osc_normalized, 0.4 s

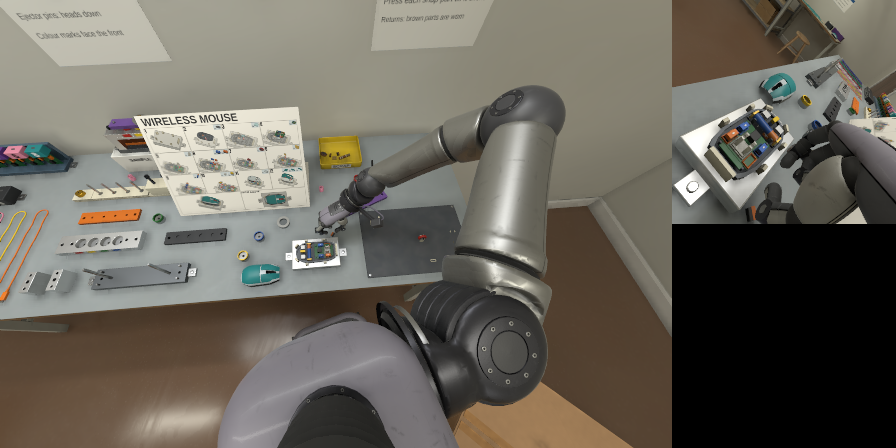R 382 -105 56, -10 7 -99, 12 99 6, 10, tips 14 24 91, 15 55 92, 5 36 62, -8 34 56. Base. Head -20 64. Camera 109 -23 685, 42 -15 -90, -34 -94 0

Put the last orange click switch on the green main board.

[0.085, -0.115, -0.038, 0.000, 0.000, 0.000, 0.74, 0.000, 0.000, 0.000, 0.000, 0.000, 0.000, 0.000, 0.000, 0.000, 0.000, 0.000, 0.000, 0.000, 0.000, 0.000, 0.000, 0.000]
